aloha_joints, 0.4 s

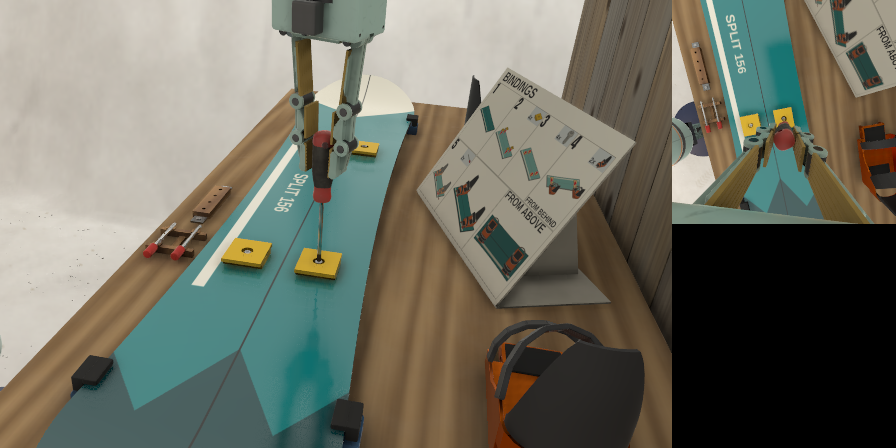R joints 92 26 103 2 51 -73, 15 -723 184, 3 -1 -100, -35 -94 0, 32. Torso joints 20. Base. Camera -764 -834 483, 88 10 -46, 14 -99 7
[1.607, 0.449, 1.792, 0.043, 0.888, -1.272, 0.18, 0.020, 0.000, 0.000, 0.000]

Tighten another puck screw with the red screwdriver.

[1.598, 0.440, 1.809, 0.027, 0.863, -0.603, 0.13, 0.020, 0.000, 0.000, 0.000]
